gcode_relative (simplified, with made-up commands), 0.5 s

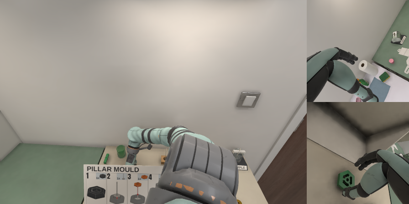R 301 -451 45, 0 0 -100, -2 100 0, 54, tips 13 6 105, 20 72 105, 5 73 105. L 307 469 597, 0 0 -100, -100 0 0, 81, tips 13 10 103, 18 -89 104, 3 -90 105. Base. Head -67 33. Camera 26 -82 786, 32 -77 -55, -92 -39 0

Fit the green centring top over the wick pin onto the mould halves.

T1 G91 G1 X1.6 Y-0.2 Z-26.4 A0.0 B0.0 C0.0 S43.2
T1 M100 (thumb) 0.2 6.2 0.0
T1 M100 (index) 0.0 -5.4 0.0
T1 M100 (middle) 0.0 -6.4 0.0
T2 G91 G1 X0.3 Y0.0 Z-0.1
